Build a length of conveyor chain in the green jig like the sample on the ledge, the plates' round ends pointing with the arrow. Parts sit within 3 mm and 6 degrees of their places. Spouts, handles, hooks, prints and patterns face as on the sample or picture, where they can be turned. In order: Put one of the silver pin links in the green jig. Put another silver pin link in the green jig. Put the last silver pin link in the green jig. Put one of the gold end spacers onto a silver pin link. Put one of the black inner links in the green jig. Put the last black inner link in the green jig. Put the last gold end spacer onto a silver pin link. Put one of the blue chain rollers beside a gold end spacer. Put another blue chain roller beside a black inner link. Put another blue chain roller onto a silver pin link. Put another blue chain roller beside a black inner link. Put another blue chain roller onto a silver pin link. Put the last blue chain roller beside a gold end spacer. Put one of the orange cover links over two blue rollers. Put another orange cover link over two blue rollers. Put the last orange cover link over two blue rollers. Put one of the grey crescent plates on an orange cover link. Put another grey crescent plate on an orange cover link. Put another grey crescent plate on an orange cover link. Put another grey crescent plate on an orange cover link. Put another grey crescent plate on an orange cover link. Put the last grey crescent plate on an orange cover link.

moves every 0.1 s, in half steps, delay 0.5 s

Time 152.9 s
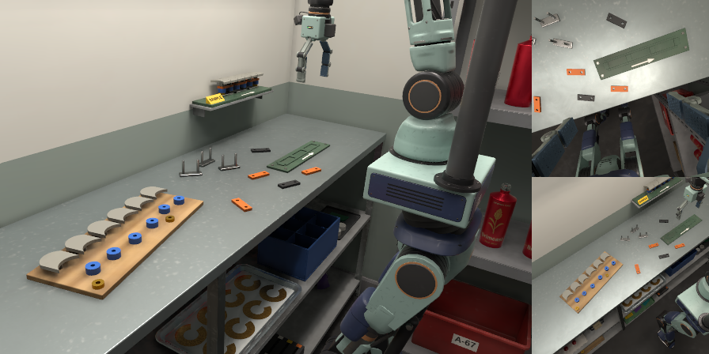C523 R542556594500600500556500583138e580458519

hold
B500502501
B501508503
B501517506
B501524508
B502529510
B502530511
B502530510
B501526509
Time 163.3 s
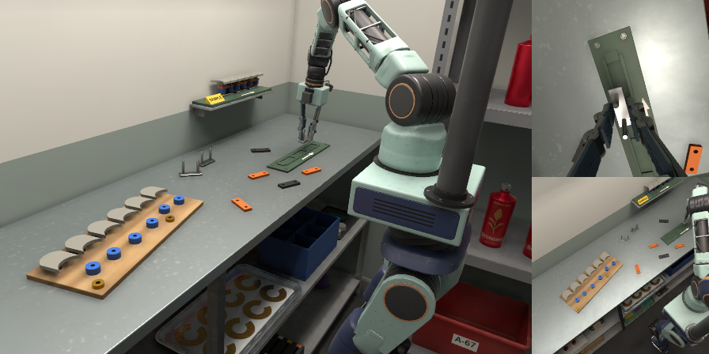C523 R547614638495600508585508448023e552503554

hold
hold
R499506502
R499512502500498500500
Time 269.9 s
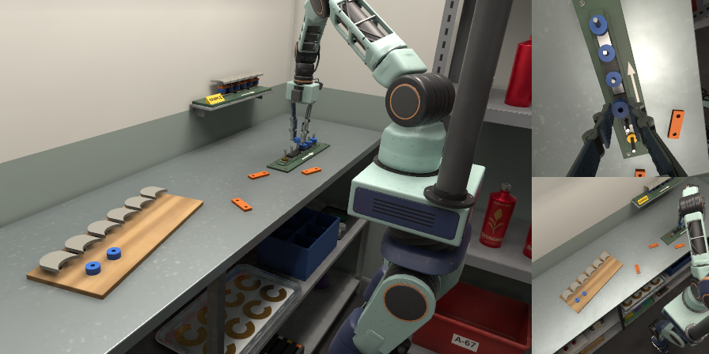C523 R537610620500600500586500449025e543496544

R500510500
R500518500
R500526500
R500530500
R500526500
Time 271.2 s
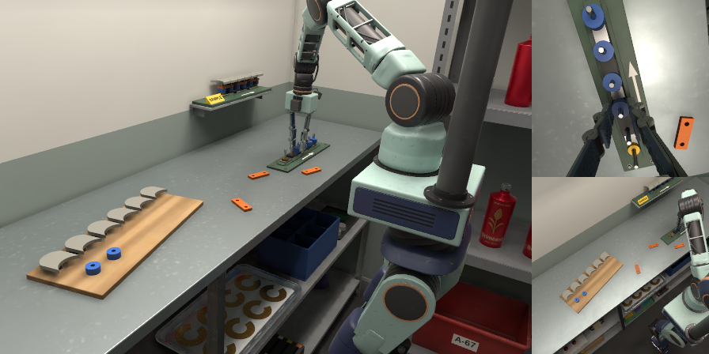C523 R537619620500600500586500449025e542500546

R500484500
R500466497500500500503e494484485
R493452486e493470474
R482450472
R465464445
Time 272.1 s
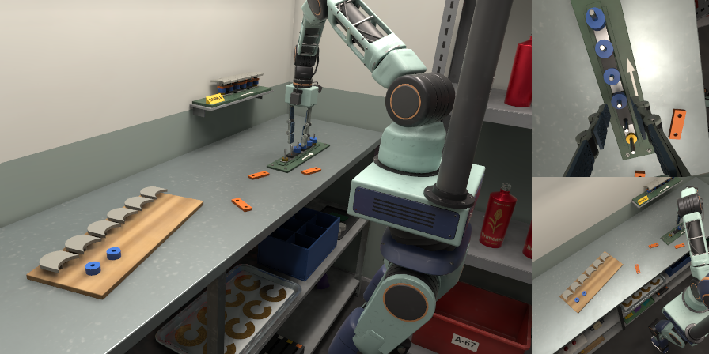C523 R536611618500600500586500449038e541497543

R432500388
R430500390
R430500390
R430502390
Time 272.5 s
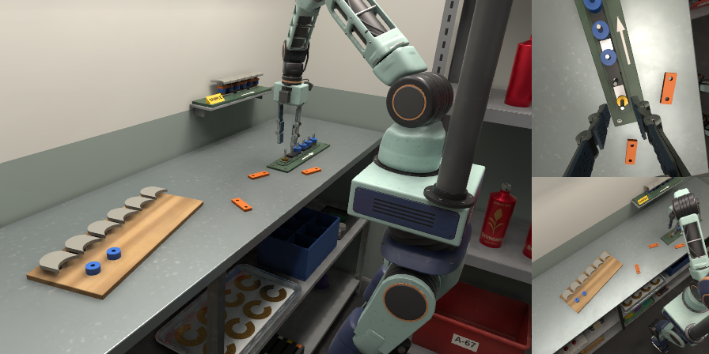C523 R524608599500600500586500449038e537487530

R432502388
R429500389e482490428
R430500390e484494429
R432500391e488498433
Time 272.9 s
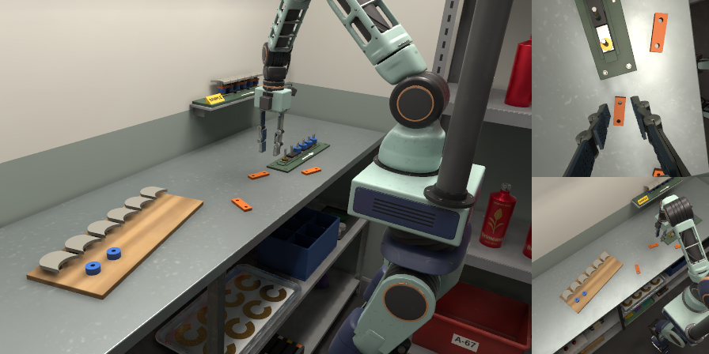C523 R510608575500600501586500449038e533479514

R432500391e488500436
R432500391
R430500387
R430500390
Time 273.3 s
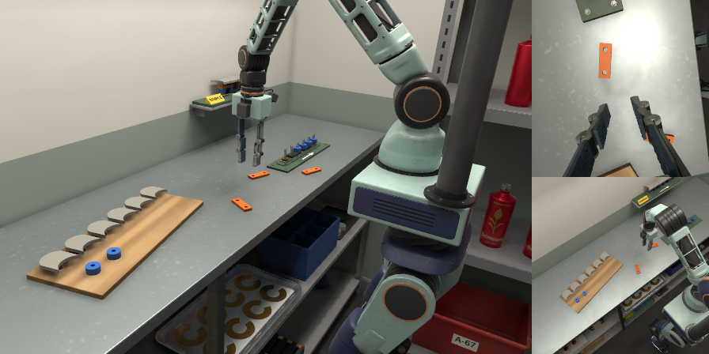C523 R495608550500600501586500449038e529476498

R430500390
R430500390
R432500391
R432500391
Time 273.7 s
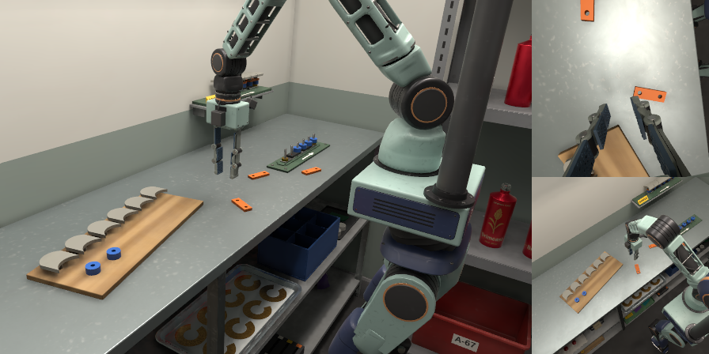C523 R480608526500600501586500449038e527476484

R430500390
R429500389
R430500390
R430500390
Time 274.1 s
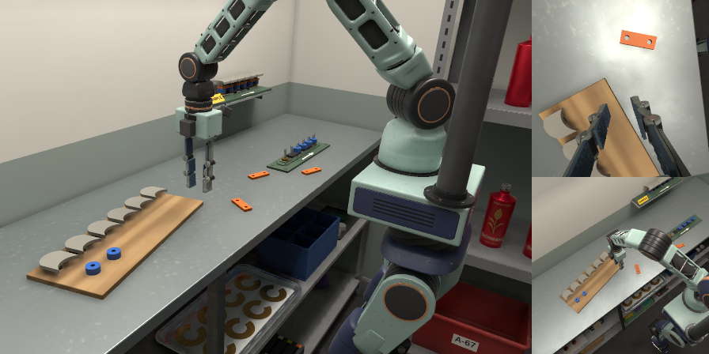C523 R465608501501600501586500449038e524479470

R431500393
R434500398
R442504410
R459518437
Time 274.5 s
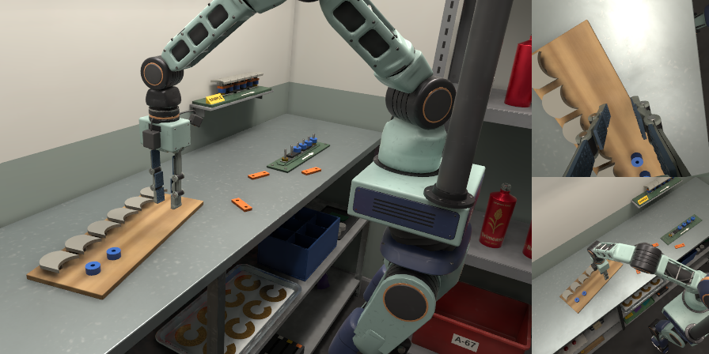C523 R450608477501600500586500449038e521486459

R474532460
R487532481
R494522495
R499510502
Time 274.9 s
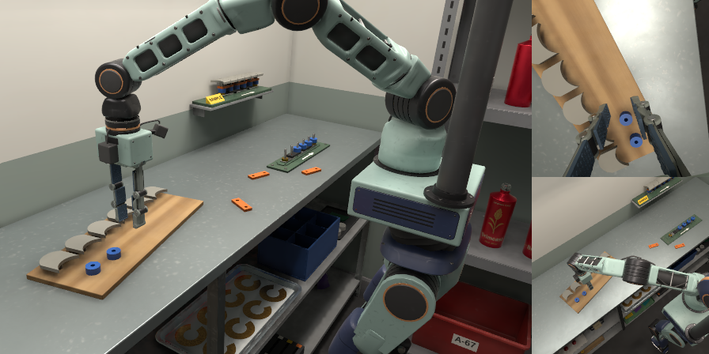C523 R436608454501600501586500449038e516497449

hold
hold
hold
R500510500
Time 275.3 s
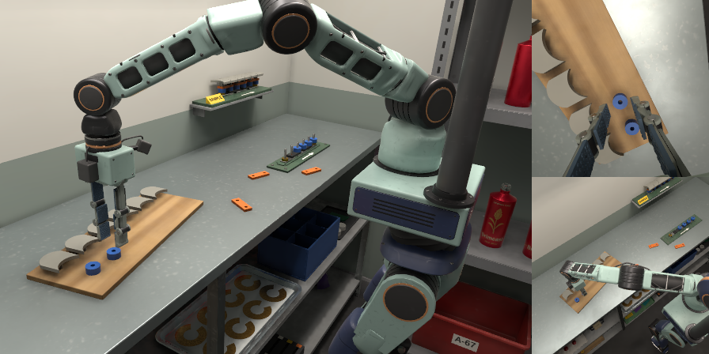C523 R431614446501600501586500449038e512506446

R498520499
R500526500
R500526500e496516492
R500522500
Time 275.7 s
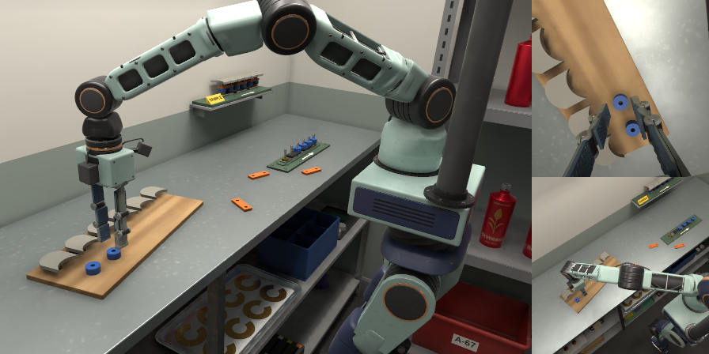C523 R432615446500600500586500449038e511507446

R498514499
R500506500
hold
hold
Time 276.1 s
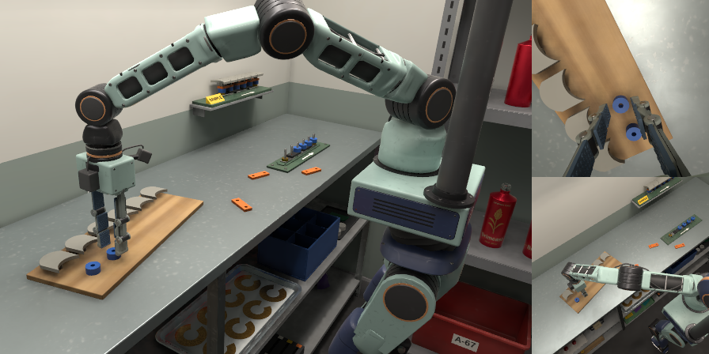C523 R431619446500600500586500449038e511509446

hold
R500500500500502500478
hold
hold
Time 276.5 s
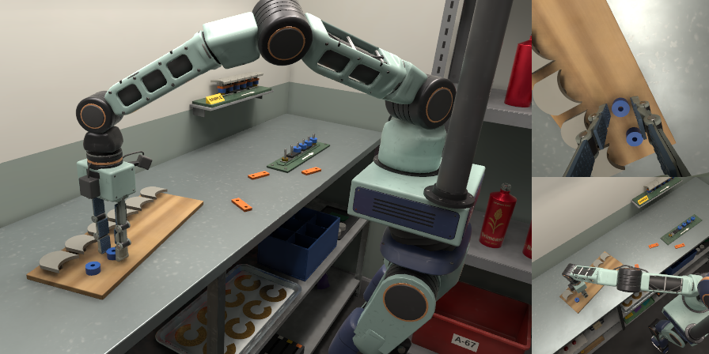C523 R431622446500600500586500449038e510511445

hold
hold
hold
hold
hold
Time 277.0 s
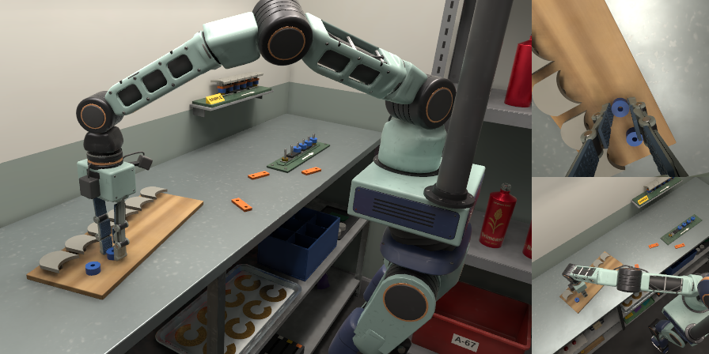C523 R431622446500600500586500449026e510511445

R500482500
R502462504
R510434513
R519422527
R535432555
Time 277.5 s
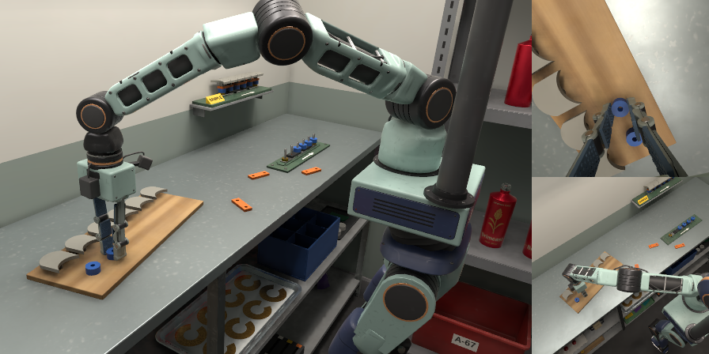C523 R431622446500600500586500449026e510511445

R552458582
R565482601
R570494610
R571500611501498498500
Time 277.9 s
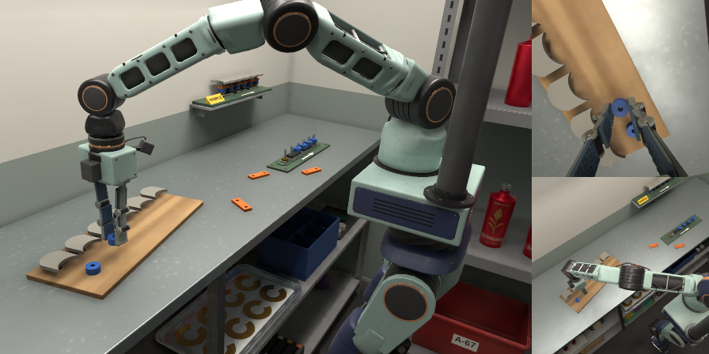C523 R433611448500600500586500449026e512506446

R570502610
R570502610
R570500610
R570500610e516474547
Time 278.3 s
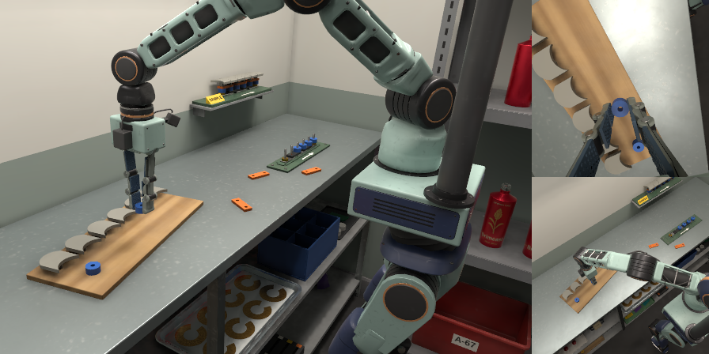C523 R444603466500600500586500449026e519491452

R571500611e514480548
R570500610e513484553
R568500612e514486556
R568500612e512490557
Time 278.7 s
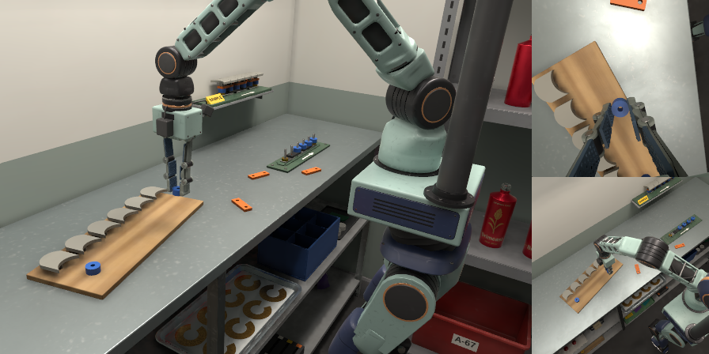C523 R459603491500600500586500449026e524481463

R568500612e511492559
R570500610e508496559
R570498610
R571500611
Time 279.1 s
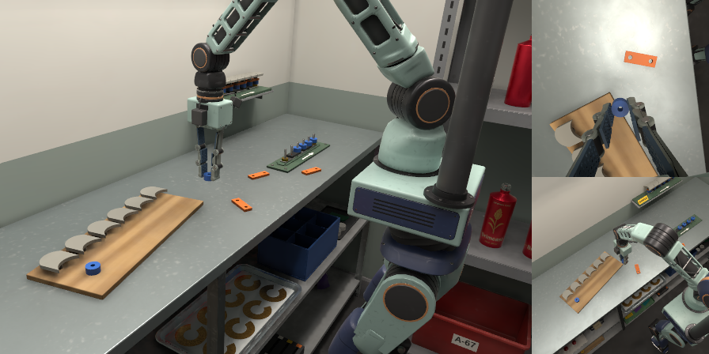C523 R474603516500600500586500449026e528476474

R567500610
R567500610
R568500612
R568500612
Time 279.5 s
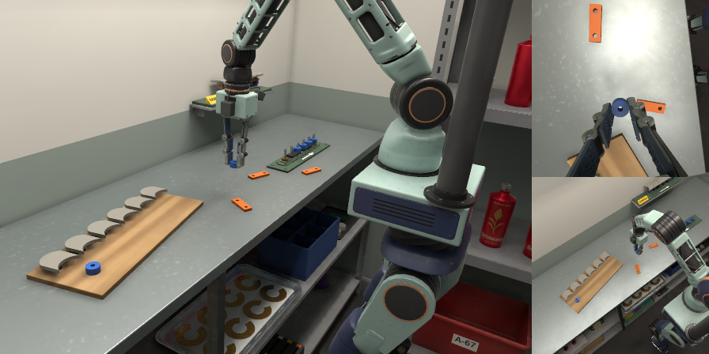C523 R489603540500600500586500449026e530474488

R570500610
R570500613
R568500612
R563498602
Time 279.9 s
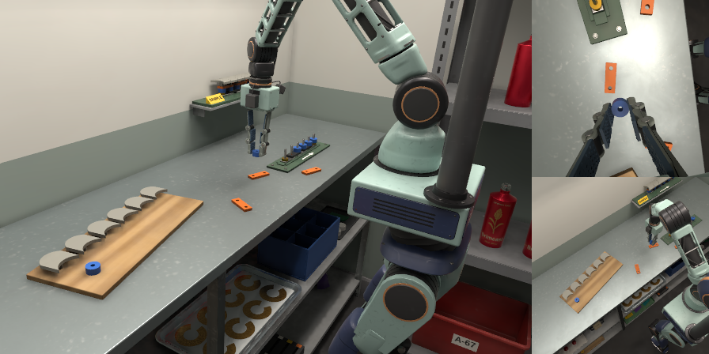C523 R504603565500600500586500449026e532475502

R558500593
R545510571
R530522548
R514524524
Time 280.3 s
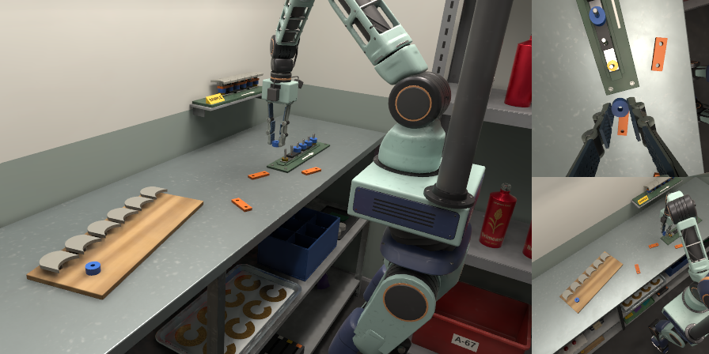C523 R519603590500600499586499449026e535480519

R504518508
R500510500
hold
hold
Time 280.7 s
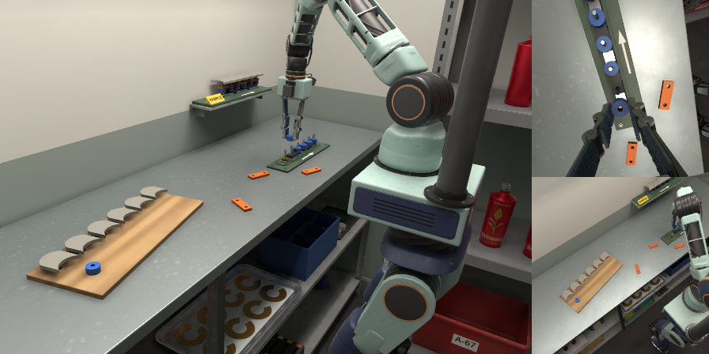C523 R530605608500600499586499449026e539487533

hold
R500502500
R500504503
R500508503
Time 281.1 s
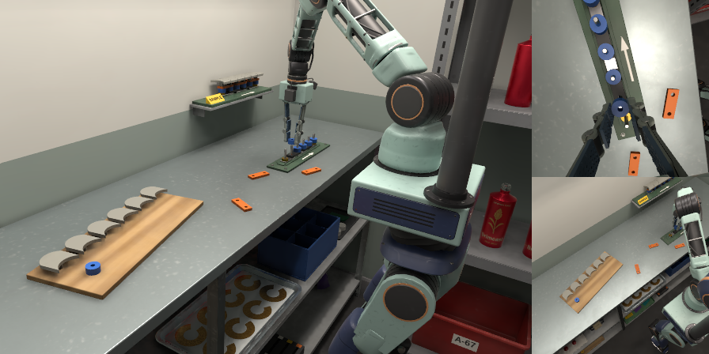C523 R531608610500600500586500449026e539490536

R500510500
R501510498
R501508498
R500506500
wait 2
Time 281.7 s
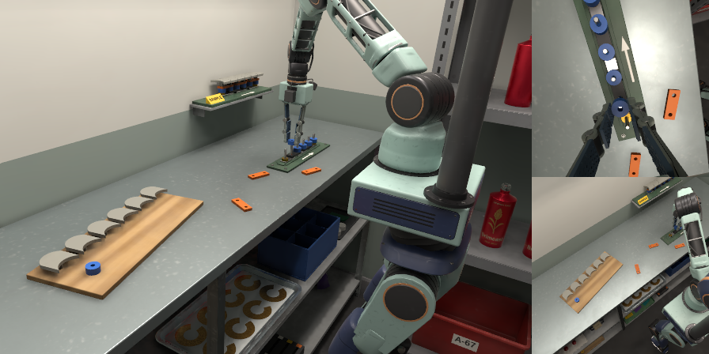C523 R531609610500600500586500449026e539491536

hold
R500508500
R500518500
R500528500
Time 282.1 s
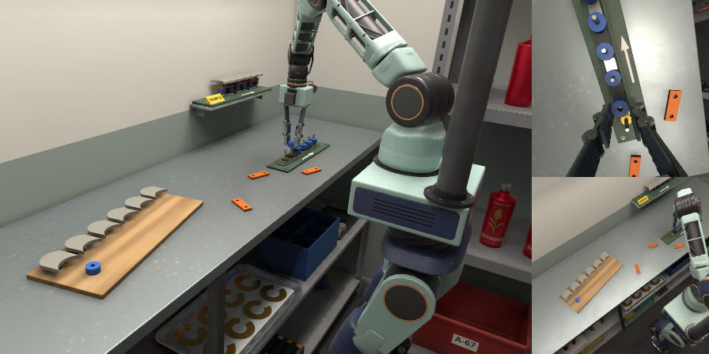C523 R531611610500600500586500449026e539492537

R500530500e488518505
R500524500e489516504
R500516500e495510503
R500508500e500504503
R500502500500500500510
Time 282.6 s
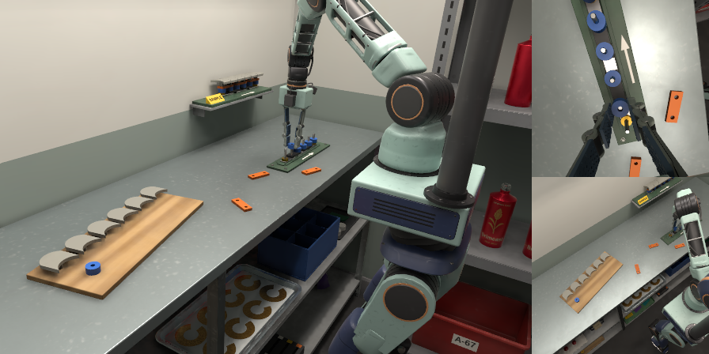C523 R531613610500600500586500449026e538493537

R500500500500500500509
hold
R500500500
hold
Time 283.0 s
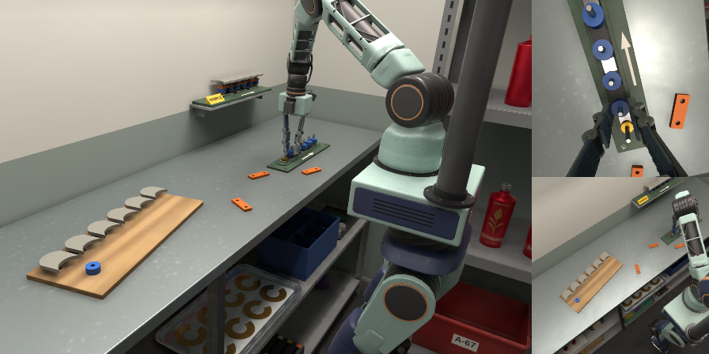C523 R531618610500600500586500449026e537496539

hold
R500484500
R498466499500500500503
R492452488
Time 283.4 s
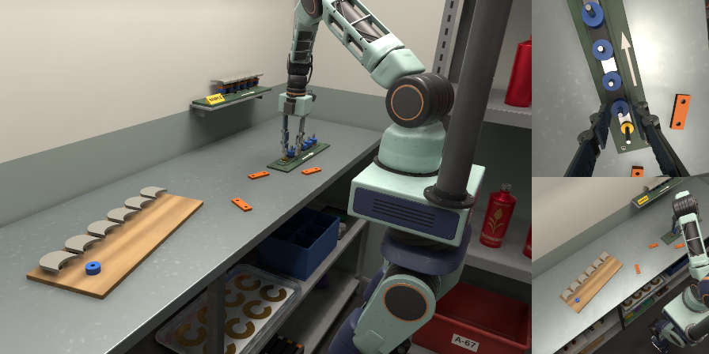C523 R531618610500600500586500449035e537496539

R482450469
R463466438
R446486411
R436498395
R432500388
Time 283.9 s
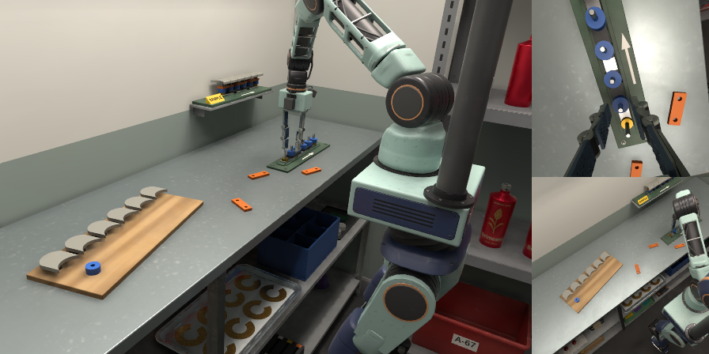C523 R531614610500600500586500449037e537494538

R432500388
R432500388
R433502387
R433502387
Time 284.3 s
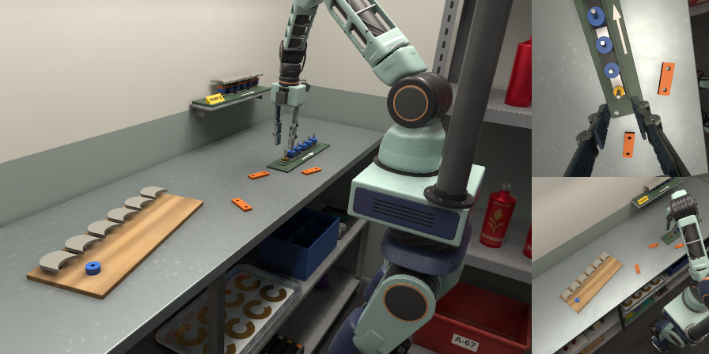C523 R520608592500600500586500449038e535483523

R430500387
R430500387
R430500387e484496429
R432500388
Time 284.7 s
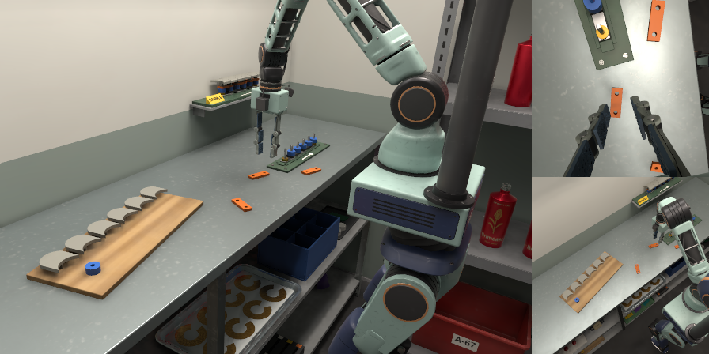C523 R507608570500600501586500449038e532479510

R430500387
R430500387
R433500387
R432500388
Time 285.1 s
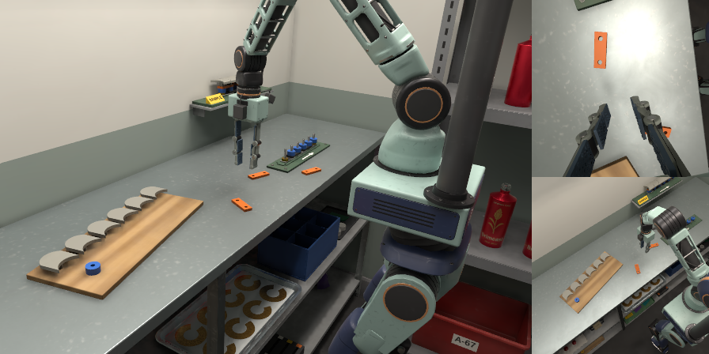C523 R493608545500600501586500449038e529476495

R432500388
R430500387
R432500388
R430500390
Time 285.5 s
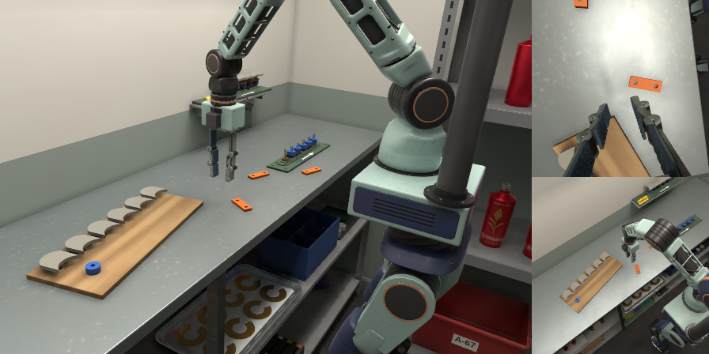C523 R478608520500600501586500449038e527476480

R429500389
R430500387
R432500388
R430500387
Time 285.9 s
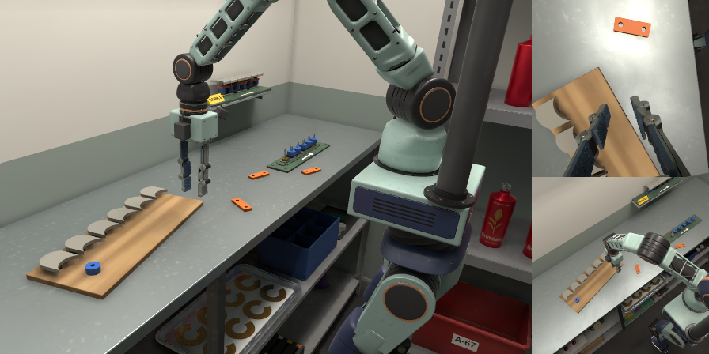C523 R463608495501600501586500449038e524480467

R429500389e477558455
R429500389e476566460
R435502397e475568471
R442504410e474568481
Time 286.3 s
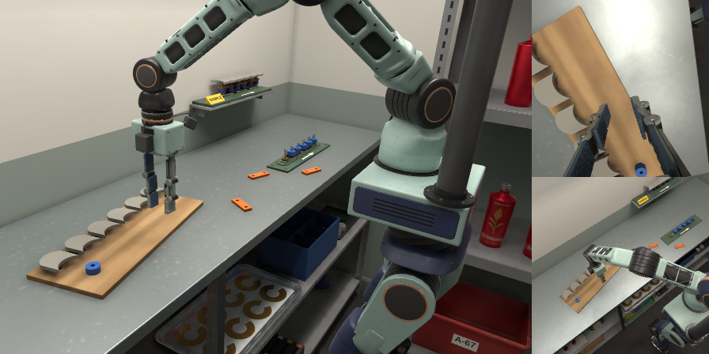C523 R448608471501600501586500449038e521487455

R456518434497502503500
R471532457
R485532480
R494522495
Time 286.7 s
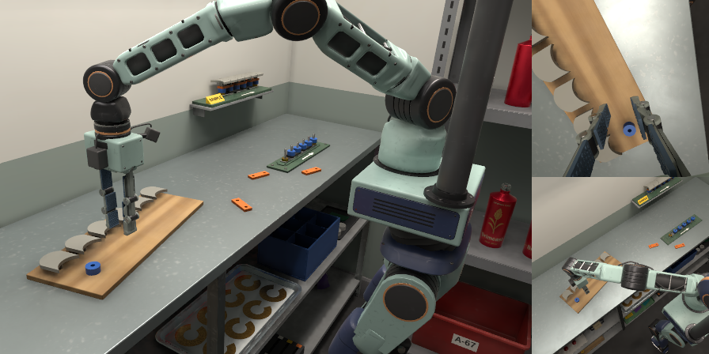C523 R434608446501600501586500449038e515501445

hold
hold
R499500502
hold
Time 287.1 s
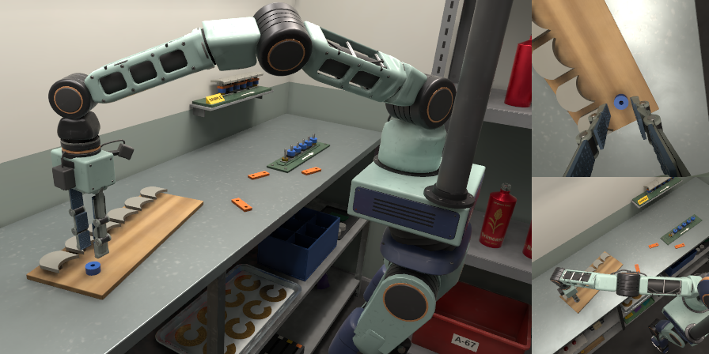C523 R426613432501600500586500449038e510515442

hold
hold
R501510498
R501520498
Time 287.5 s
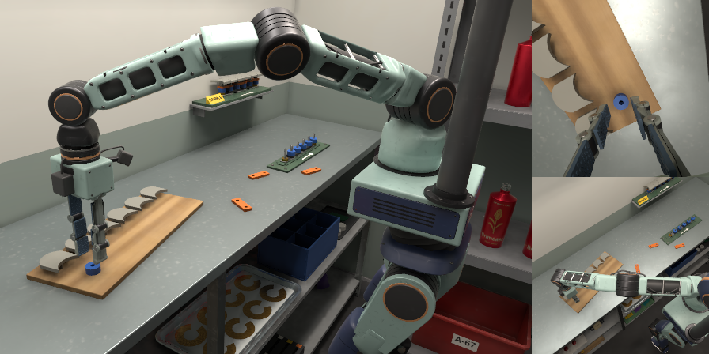C523 R426614432500600500586500449038e509517442

R501528498
R500526500
R500520500
R500514500
hold
R500502500
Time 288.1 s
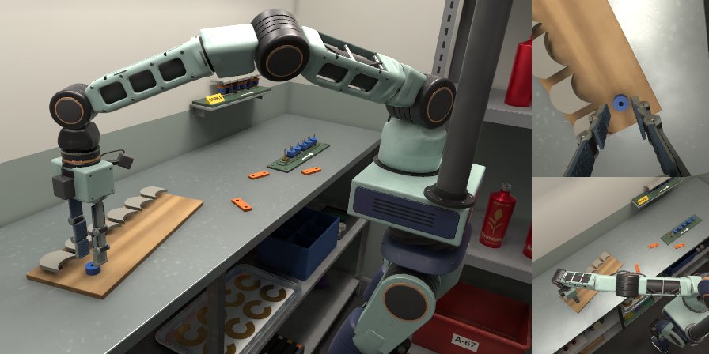C523 R426617432500600500586500449038e509518442

R500500500500500500478
hold
hold
hold
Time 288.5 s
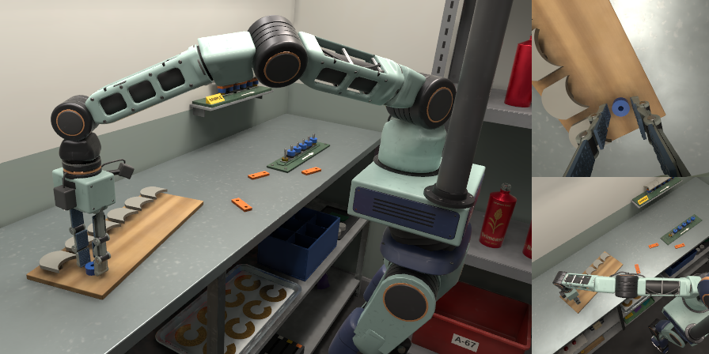C523 R426621432500600500586500449038e508520442

hold
hold
hold
hold
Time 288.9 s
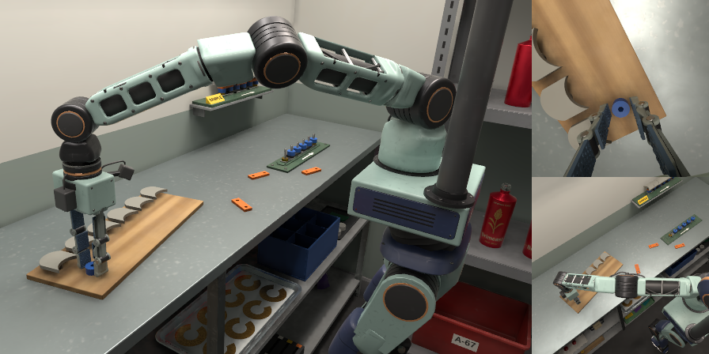C523 R426622432500600500586500449031e508520442

R500484500
R502464501
R508438509
R516424524
R532430550
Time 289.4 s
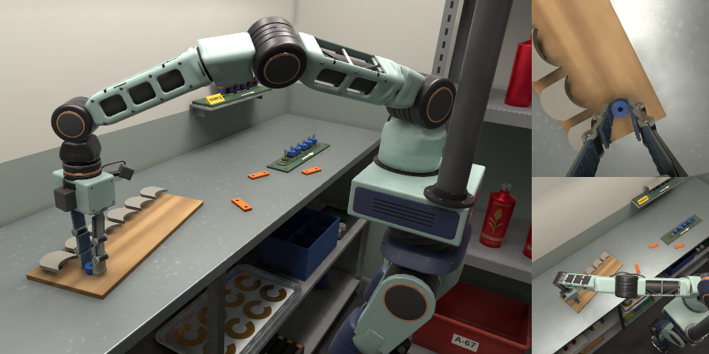C523 R426622432500600500586500449026e508520442

R548452574
R558476593
R565492603501498498500
R567500607e527446530
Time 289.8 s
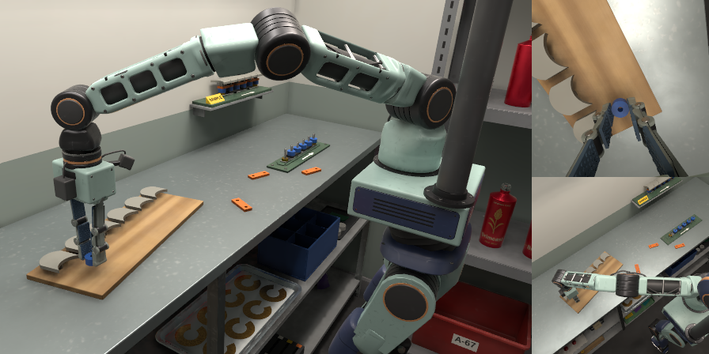C523 R427612434499600500586500449026e511511442

R567502607
R566502605
R567500607
R567500607
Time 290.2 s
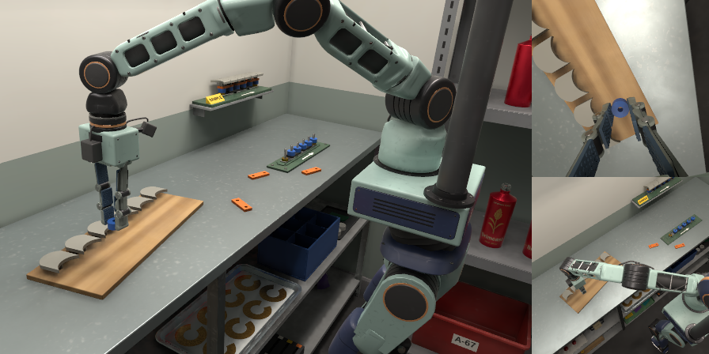C523 R435603448499600499586501449026e517497446

R565500609
R565500606
R565500606
R565500606
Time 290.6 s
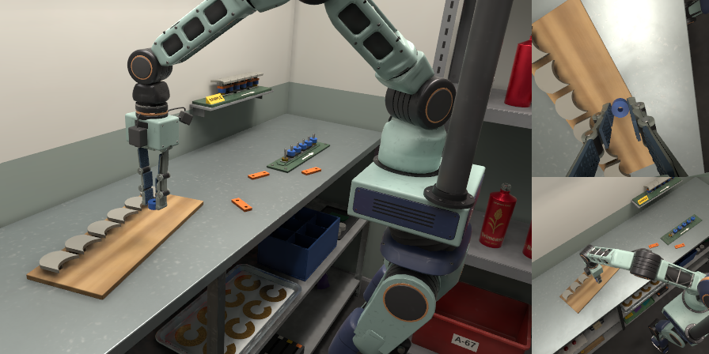C523 R449603472499600499586501449026e523485454

R565500606
R565500606
R565500606501500498500
R565500606
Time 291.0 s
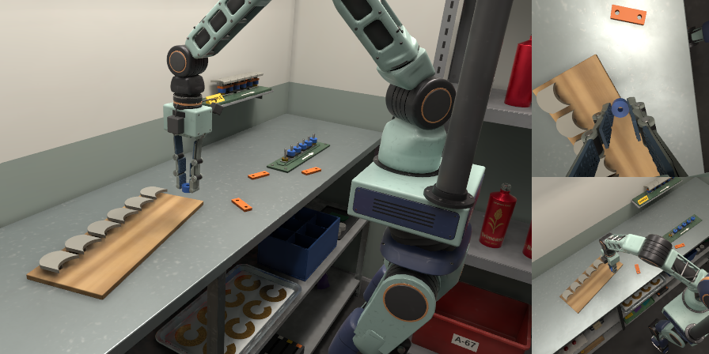C523 R463603496499600500586501449026e527478466

R565500609e503500552
R565500609
R567500607
R565500606
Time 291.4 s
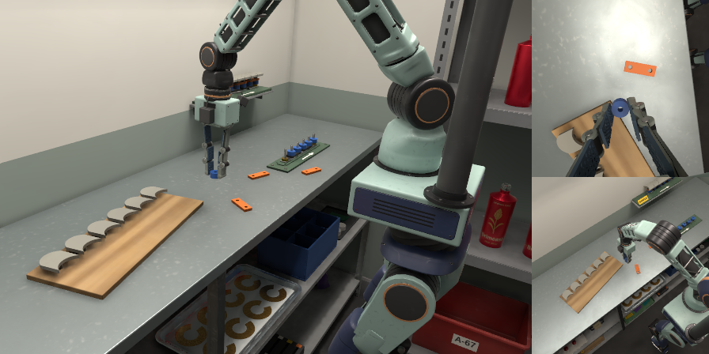C523 R479603522499600499586500449026e530474481

R565500609
R564500608
R564500608
R564498608
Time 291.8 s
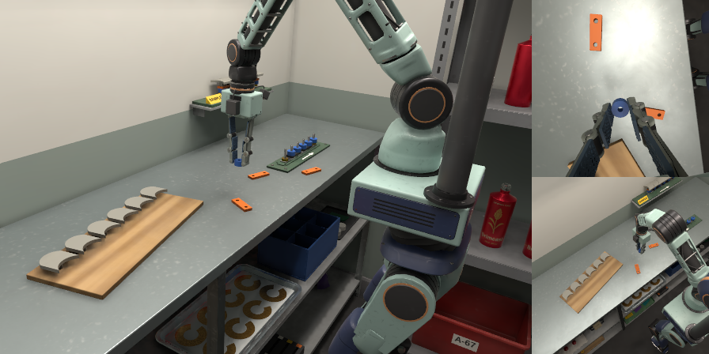C523 R492603543500600500586500449026e531474491

R565500606
R560500597
R552502588
R539512566
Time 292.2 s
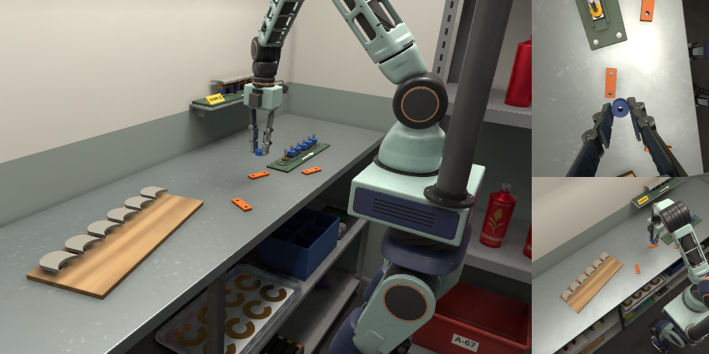C523 R506603567500600499586500449026e532476505

R527522543
R513522521
R504518508
R499510502
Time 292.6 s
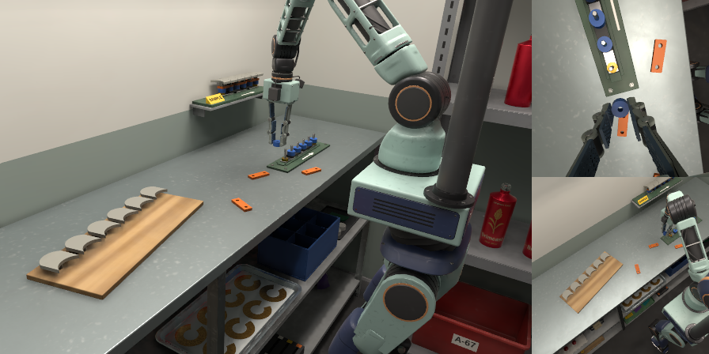C523 R519603590500600499586499449026e535481520

hold
hold
hold
R501502498
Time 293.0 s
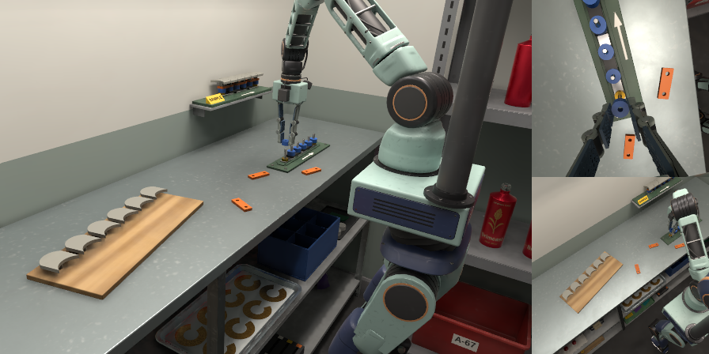C523 R526607600500600499586499449026e536486529

R501506498
R500508500
R500510500
R500510500
R500508500
